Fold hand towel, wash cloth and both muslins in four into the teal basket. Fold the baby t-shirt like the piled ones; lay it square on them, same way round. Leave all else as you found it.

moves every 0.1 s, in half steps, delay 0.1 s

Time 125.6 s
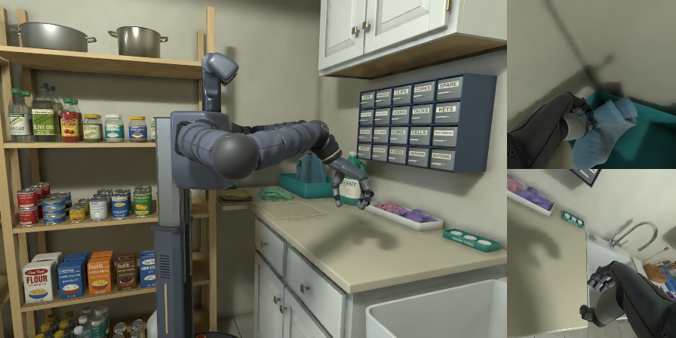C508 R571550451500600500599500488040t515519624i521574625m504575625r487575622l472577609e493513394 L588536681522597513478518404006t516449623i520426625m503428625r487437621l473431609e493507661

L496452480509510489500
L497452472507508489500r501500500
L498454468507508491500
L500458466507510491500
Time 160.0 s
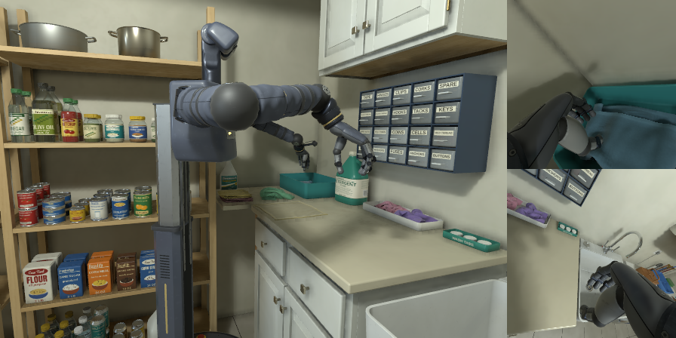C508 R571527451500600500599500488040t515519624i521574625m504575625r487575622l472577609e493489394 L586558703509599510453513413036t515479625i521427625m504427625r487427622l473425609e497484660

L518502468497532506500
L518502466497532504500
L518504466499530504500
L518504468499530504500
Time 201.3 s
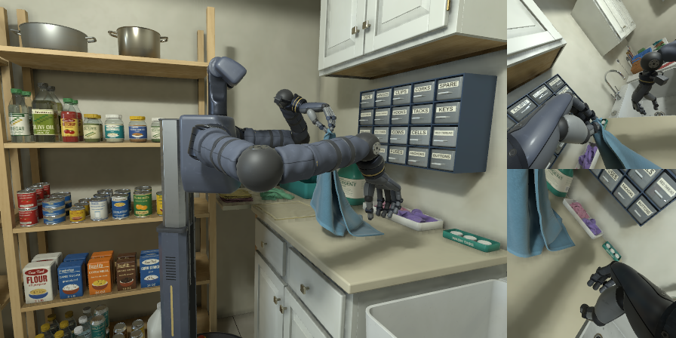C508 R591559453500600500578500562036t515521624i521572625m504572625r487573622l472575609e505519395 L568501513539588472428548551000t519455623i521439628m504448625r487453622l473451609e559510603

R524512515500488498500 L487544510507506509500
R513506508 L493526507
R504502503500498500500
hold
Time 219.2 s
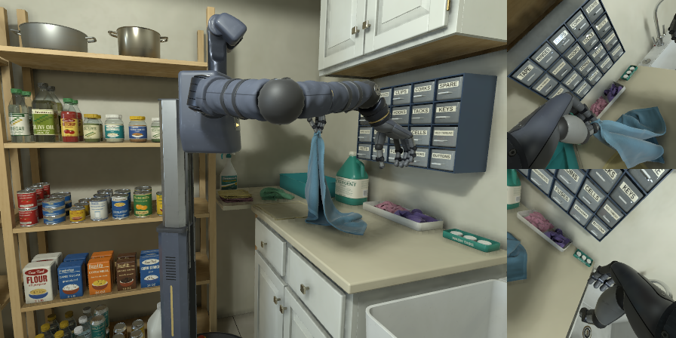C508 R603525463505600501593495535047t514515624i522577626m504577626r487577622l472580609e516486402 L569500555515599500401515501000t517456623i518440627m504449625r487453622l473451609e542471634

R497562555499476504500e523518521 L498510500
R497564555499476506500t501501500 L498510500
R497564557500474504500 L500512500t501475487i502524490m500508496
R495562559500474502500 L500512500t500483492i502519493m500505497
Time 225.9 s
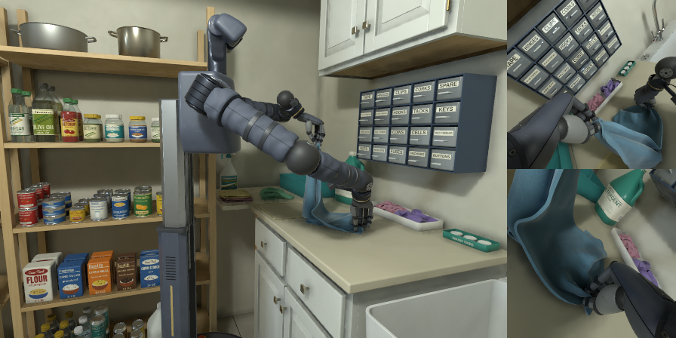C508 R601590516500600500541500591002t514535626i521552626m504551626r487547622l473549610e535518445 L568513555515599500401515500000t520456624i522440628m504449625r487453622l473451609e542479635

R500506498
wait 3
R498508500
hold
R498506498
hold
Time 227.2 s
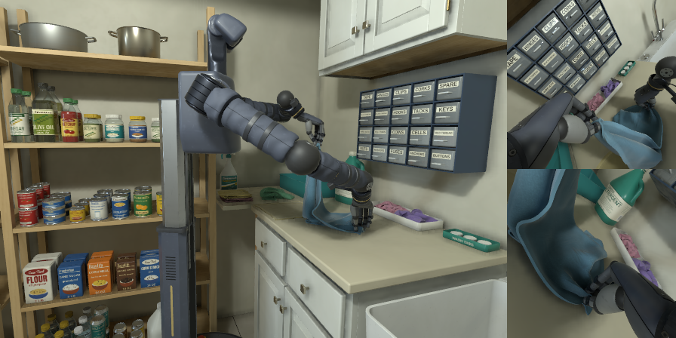C508 R601590516500600500541500591000t514537626i521552626m503551626r487547622l473549610e535518445 L569513555515599500401515500000t520456624i522440628m504449625r487453622l473451609e542479635

R501470496
R500466496
R500466496
R500468496
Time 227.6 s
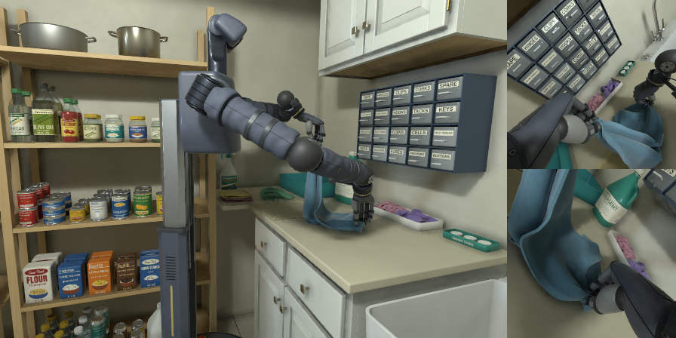C508 R601584515500600500541500591000t514537626i521552626m503551626r487547622l473549610e536516442 L569513555515599500401515500000t520456624i522440628m504449625r487453622l473451609e542479635

R500470496
R501472496
R500478498
R500488498
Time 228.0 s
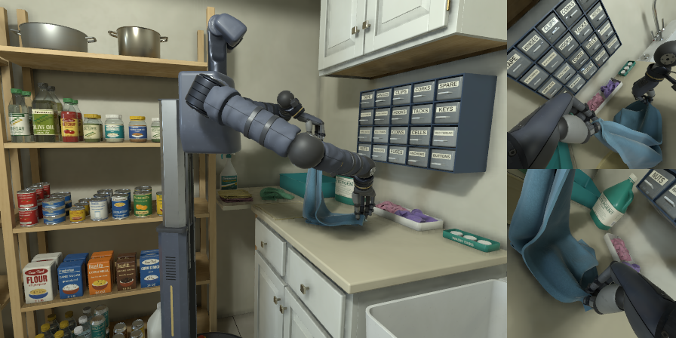C508 R601578514500600500541500591000t514537626i521552626m503551626r487547622l473549610e536513440 L569513555515599500401515500000t520456624i522440628m504449625r487453622l473451609e542479635

hold
hold
hold
hold
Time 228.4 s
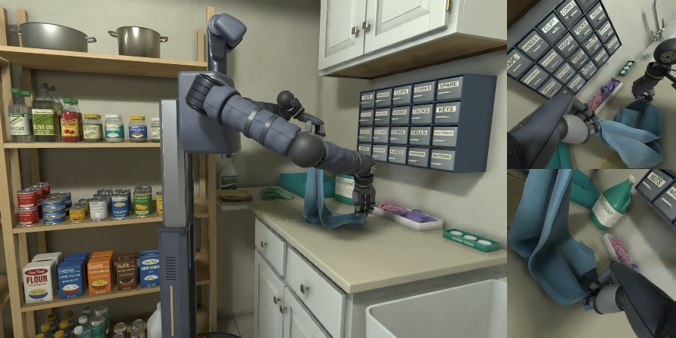C508 R601577514500600500541500591000t514537626i521552626m503551626r487547622l473549610e536512439 L569513555515599500401515500000t520456624i522440628m504449625r487453622l473451609e542479635

hold
R500482496500502500500 L502498500
R499464492500506500500 L504498498
R501456490500510500500e503472477 L505498495500498500500
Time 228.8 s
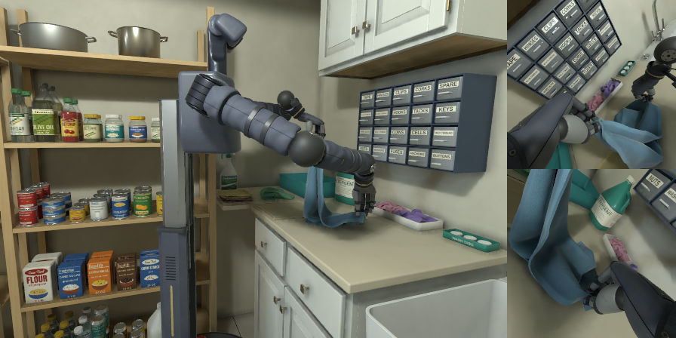C508 R601574513500600500542500591000t514537626i521552626m503551626r487547622l473549610e536512438 L569513555515599500401515500000t520456624i522440628m504449625r487453622l473451609e542479635

R501456488500510500500 L505498495
R502452486500510500500 L508498497500498502500
R502450484500510500500 L508496497500496502500
R502448484500510500500 L506496497
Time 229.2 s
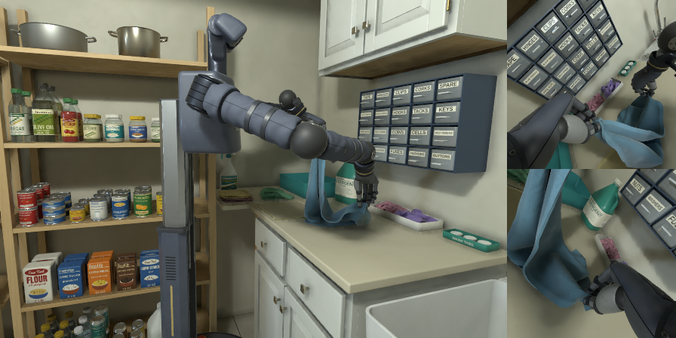C508 R602564511500600500549500587000t514537626i521552626m503551626r487547622l473549610e536506433 L571512554514599500401514499000t520456624i522440628m504449625r487453622l473451609e543479634

R501448480500510500500 L504496498500498500500
R501448480500510500500 L504496498500498500500
R501448476500512502500 L504494498500496500500
R503446475500512502500 L502494498
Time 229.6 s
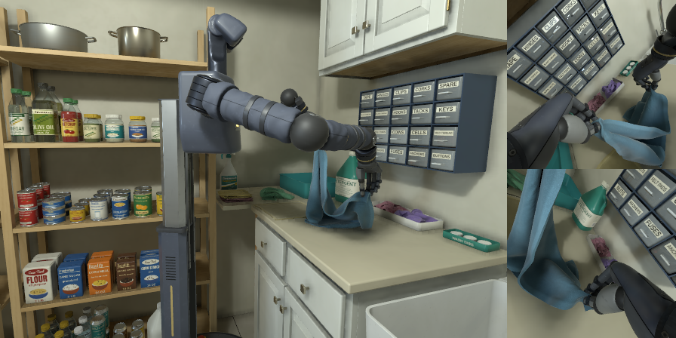C508 R602553506500600500556500583000t514537626i521552626m503551626r487547622l473549610e536501428 L572512553514599500401514497000t520456624i522440628m504449625r487453622l473451609e544478633

R503446473500512500500e495468476 L502494500500498500500
R501446472500514498500e493468475 L500492500500498500500
R500448468502516498500e488472471 L498492500
R500446466502516498500 L498490500500498500500
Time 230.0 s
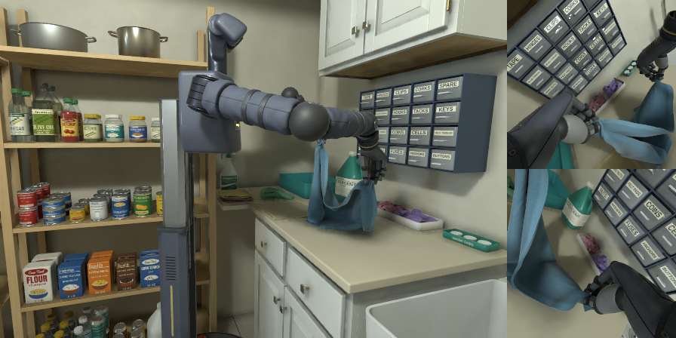C508 R603541500501600500564499577000t514537626i521552626m503551626r487547622l473549610e534495423 L572510553513599501401513495000t520456624i522440628m504449625r487453622l473451609e544477632

R501446462502516498500 L498488500
R501446460502516498500 L500486500500498500500
R501446458502516498500 L500486502
R501448456502516498500e490488485 L498484502500498500500e500482500
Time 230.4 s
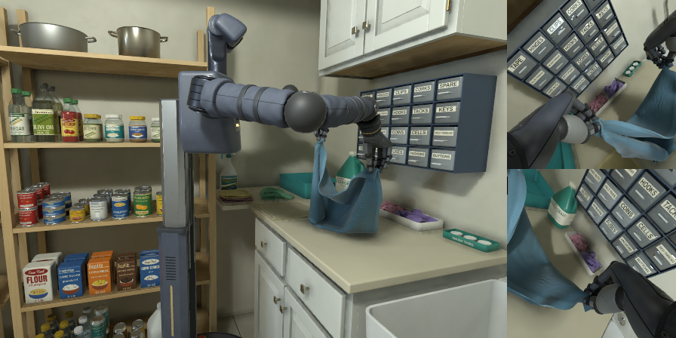C508 R603530492503600502573497569000t514537625i521552626m503551626r487547622l473549610e531490417 L572508553513599501401513494000t520456624i522440628m504449625r487453622l473451609e545476631

R500448454502516498500e478476472 L498484502e498474500
R500452452504516498500e476468471 L498484502500498500500e496472500
R500452452504516498500 L498486502500498500500e498478498
R502454451502516498500 L498486502500498500500e498484500
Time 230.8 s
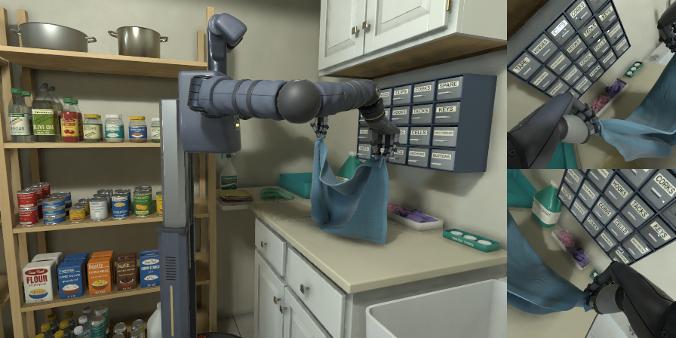C508 R603519482505600503580494559000t513537625i521552626m503551626r487547622l473549610e526485411 L572504554513599501401513492000t520456624i522440628m504449625r487453622l473451609e545472632

R502456451502516498500 L500484502500498500500
R502460451502516498500 L500486502500498500500
R502464451502516498500 L500486502500498498500e498480498
R502466453502516498500 L498488502500498500500e496476499
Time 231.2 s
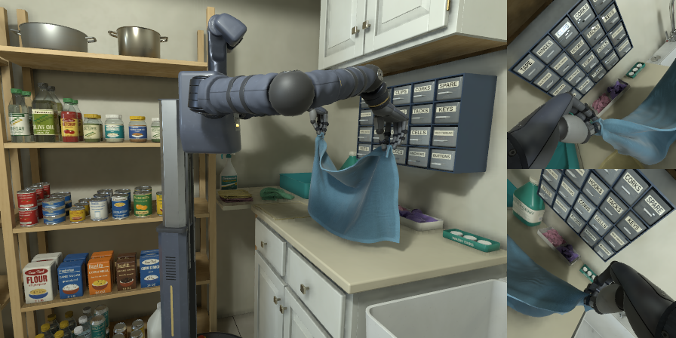C508 R604510471507600504587491549000t513537625i521552626m503551626r487547622l473549610e521481406 L572501554513599501401513491000t520456624i522440628m504449625r487453622l473451609e544469632

R502466453500516498500 L496488502500498500500e496478499
R502470451500516498500 L498488502500498500500e498486498
R504472453502516498500 L498488502500498500500e498488500
R504474453501514496500 L498490502500498500500e498488500
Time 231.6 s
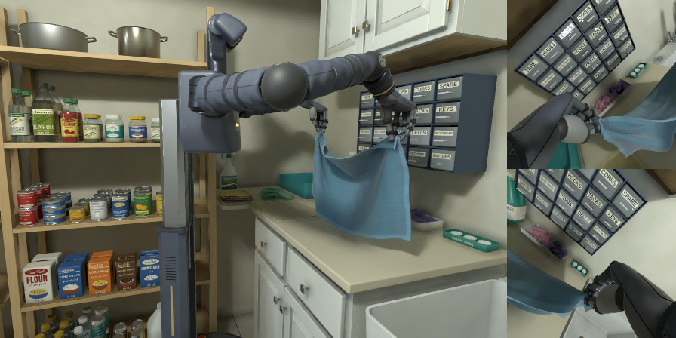C508 R605503461510599504592490538000t513537625i521552626m503552626r487547622l473549610e517478402 L571499555514599501402514489000t520456624i522440628m504449625r487453622l473451609e544465632

R504476455500514496500 L500490502500498500500e496484500
R504478455500514498500 L500490502500498500500e494480503
R505480457500512498500 L498492502e494482503
R503482459502512498500 L499492504500498500500
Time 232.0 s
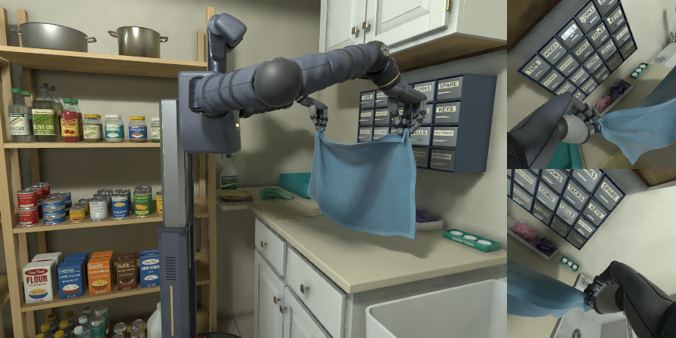C508 R606498451512599503595487528000t513538625i521552626m503552626r487547622l473549610e513477400 L571497555514599502402514488000t520456624i522440628m504449625r487453622l473451609e543461632

R502486464502512498500t506537482 L499494504
R501492478
R501496494 L500498500
hold
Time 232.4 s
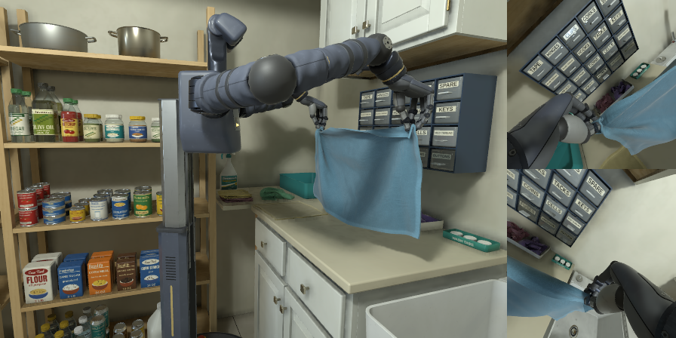C508 R606496445514599503597486522000t513538625i521552626m503552626r487547622l473549610e511476398 L571496556513599502402514487000t520456624i522440628m504449625r487453622l473451609e542460632

hold
hold
hold
hold
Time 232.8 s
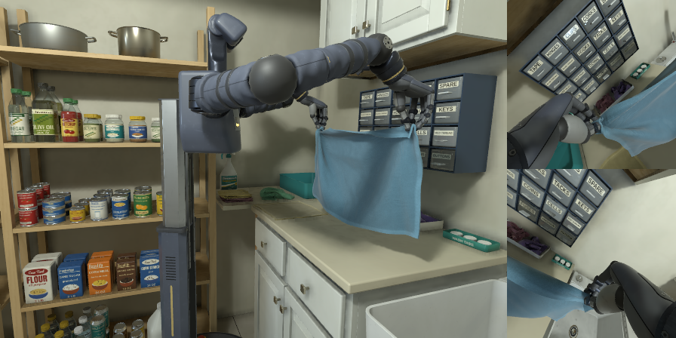C508 R606496445514599503597486522000t513538625i521552626m503552626r487547622l473549610e511476398 L571496556513599502402514487000t520456624i522440628m504449625r487453622l473451609e542460632

L498500502
L498500502
hold
hold
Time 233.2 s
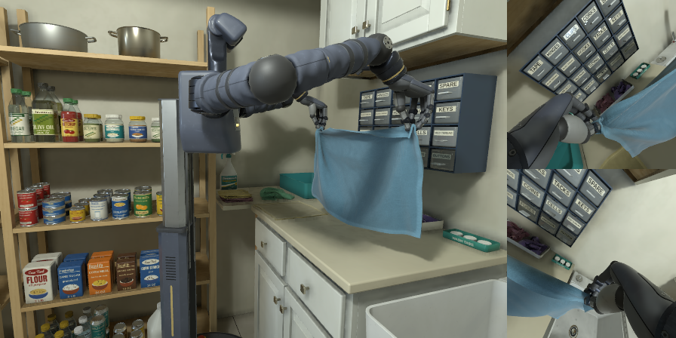C508 R606496445514599503597486522000t513538625i521552626m503552626r487547622l473549610e511476398 L571496556513599502402514487000t520456624i522440628m504449625r487453622l473451609e542460632

hold
hold
hold
hold
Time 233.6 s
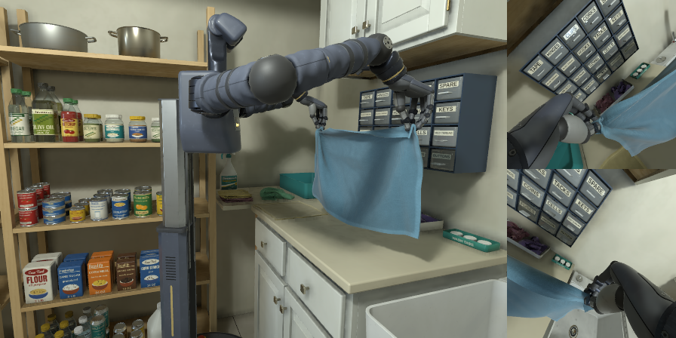C508 R606496445514599503597486522000t513538625i521552626m503552626r487547622l473549610e511476398 L571496556513599502402514487000t520456624i522440628m504449625r487453622l473451609e542460632

hold
hold
hold
hold
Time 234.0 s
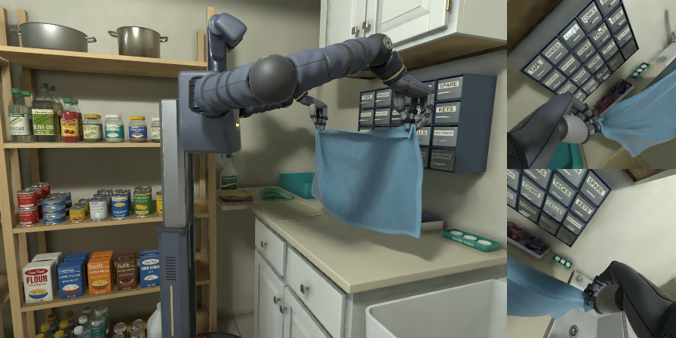C508 R606496445514599503597486522000t513538625i521552626m503552626r487547622l473549610e511476398 L571496556513599502402514487000t520456624i522440628m504449625r487453622l473451609e542460632

hold
hold
hold
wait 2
R498500496 L496500499
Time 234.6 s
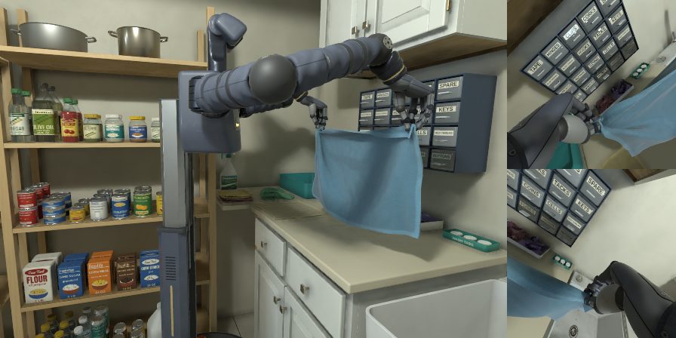C508 R606496445514599503597486522000t513538625i521552626m503552626r487547622l473549610e511476398 L571496556513599502402514487000t520456624i522440628m504449625r487453622l473451609e542460632

R486502484 L485500490500496502500e506480485
R474504471498502502500 L473502479500492502500e512462470
R469506464498504502500 L466506472500490504500e515456460
R471508461500504502500 L466508472499488504500e513458460
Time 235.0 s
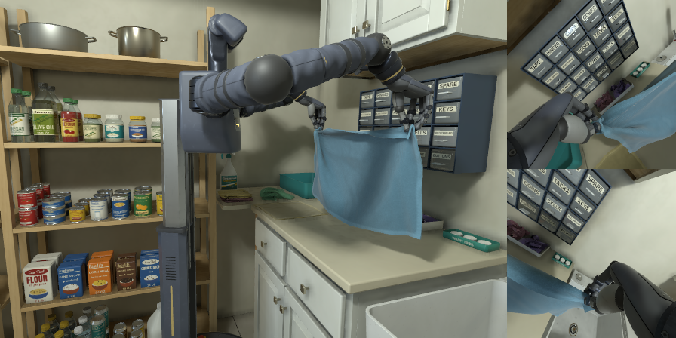C508 R604496442513599503597487522000t513538625i521552626m503552626r487547622l473549610e508476396 L568496554512599502402513484000t520456624i522440628m504449625r487453622l473451609e544456629

R476512467500502504500 L471512475499488504500e511462460
R480514472499502504500 L475514481501488506500e515474462
R485516478499504504500 L482518486501488506500e518490464
R488520481 L487520490499488504500e516500470
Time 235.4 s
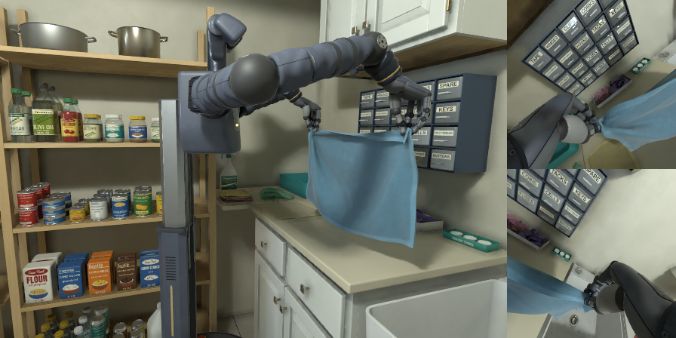C508 R598499435511599502597489519000t513538625i521552626m503552626r487547622l473549610e502477393 L562499548509600502404509475000t520456624i522440628m504449625r487453622l473451609e547448620

R492524487500502502500 L491522493499488504500t497486494i498517494
R497524492500502502500 L498524496499490504500t497483492i498519493m500505497
R506530497498502502500 L506532501500498504500t498480491i498520493m500506497
R514538502 L515538506t499477489i498522492m501507497
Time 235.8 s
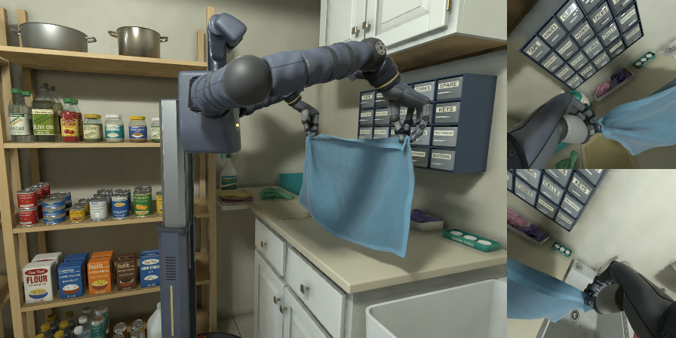C508 R596504432509600502598491517000t513538625i521552626m503552626r487547622l473549610e499478392 L560504546506600502406506467000t520456624i522440627m504449625r487453622l473451609e550449615

R523542507 L521542509500504500500t499474487i498523491m501508496
R525542509 L526544511500506500500t500471484i498525489m501508495
R527538509500502498500 L528540511500508498500
R527534509501502496500 L530534510500512498500
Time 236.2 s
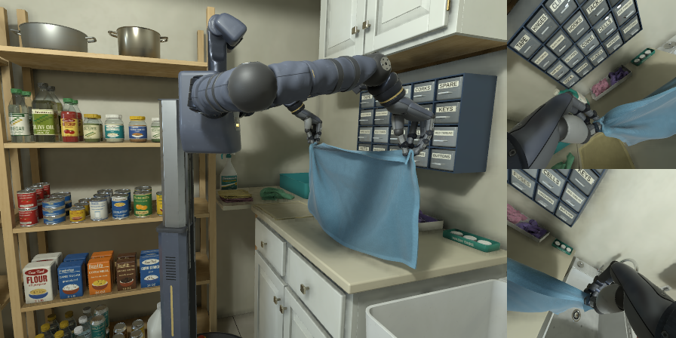C508 R601512433508600501598492517000t513538625i521551626m503552626r487547622l473549610e502481393 L564512547505600502405505469000t522457624i525441628m504451624r487453622l473451609e551455617

R530532510501502494500 L530532512500514498500
R533532510501502494500 L534530514500514498500t500472485
R538530511 L538530515502514498500e486514532
R540528511500502496500 L540530515502516498500
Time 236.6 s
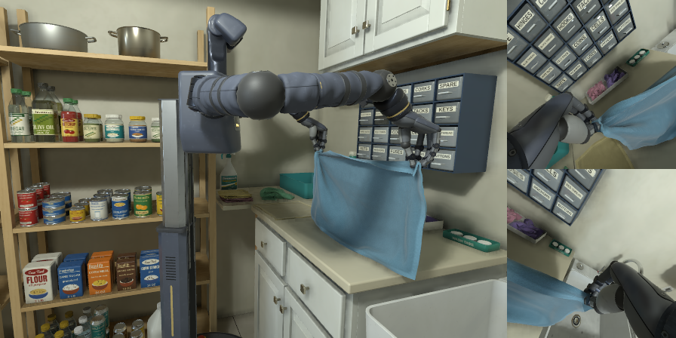C508 R607520435512599502598488516000t513538625i521552626m503552626r487547622l473549610e506484396 L570520549506600501403506478000t520456623i519440627m504451624r487453622l473451609e549461623

R540528513499502494500e531508518 L542528515500516498500
R540528513501502494500 L542528515500514498500
R540524511501502494500 L540526517500514496500
R538526511499502494500 L540526517501514496500
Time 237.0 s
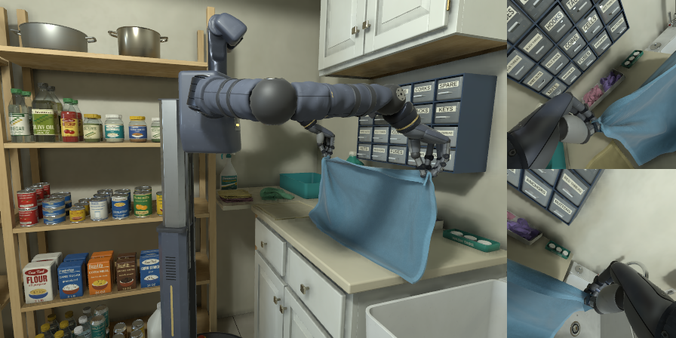C508 R616526438515599502598485514000t513538625i521552626m503552626r487547622l473549610e512486400 L579526552507600501401507489000t520456623i519440627m504451624r487453622l473451609e546464629

R538526513499502494500 L540528515502516498500
R538526511501504492500 L540526515500516498500
R538526511501504492500 L540526515500516498500
R536526512501502492500 L540526517500516498500
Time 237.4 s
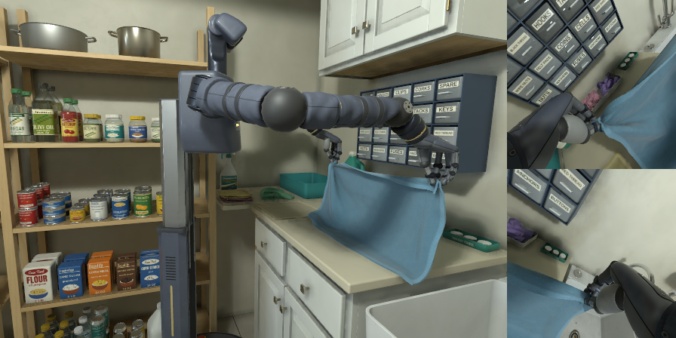C508 R625532441519598502597481513000t513538625i521552626m503552626r487547622l473549610e518490404 L588532555509600500400509500000t520455623i519440627m504451624r487453622l473451609e543468633

R536524512501502492500 L538524515500516496500e488506516
R536522512501502492500 L538522515500514496500
R535522510499502492500 L538522515500514498500
R535522510499504494500 L538522515500514498500
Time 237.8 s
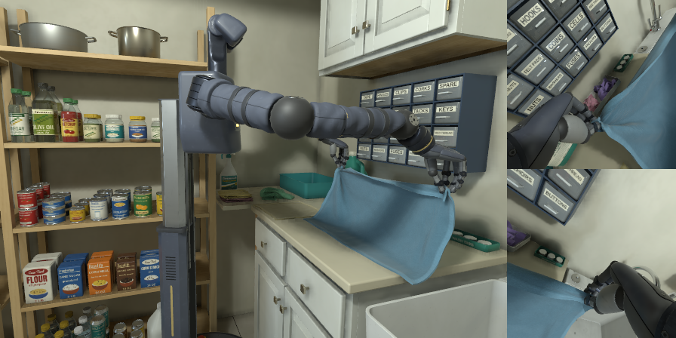C508 R633537444525597503596475511000t513538625i521552626m503552626r487547622l473549610e523494410 L596537558510599499401511511000t520455623i519440627m504451624r487453622l473451609e541470636

R536522512501504494500 L538522515500514498500
R536520512501502492500 L538520515500514498500
R533520510499502492500e522506528 L536520514500514498500
R531518508499502494500 L534518514500514496500
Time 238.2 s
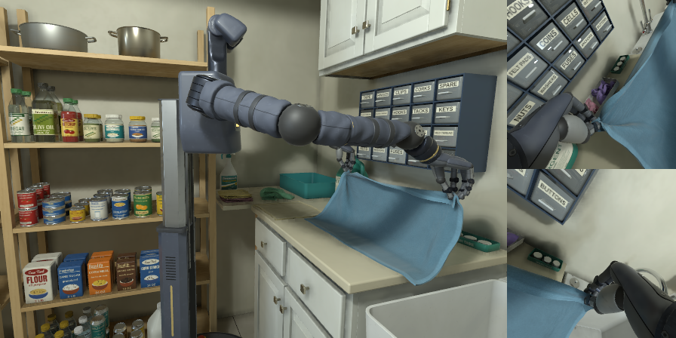C508 R641542446529596503595471509000t513538625i521552626m503552626r487547622l473549610e528497416 L604542560511599497403511521000t520455623i519440627m504451624r487453622l473451609e541473636

R531516508501502494500 L532516514501512496500
R530516510501502494500 L532516514502512498500
R529516508499502494500 L532516512500512498500
R527516509499502494500 L530514512500512498500
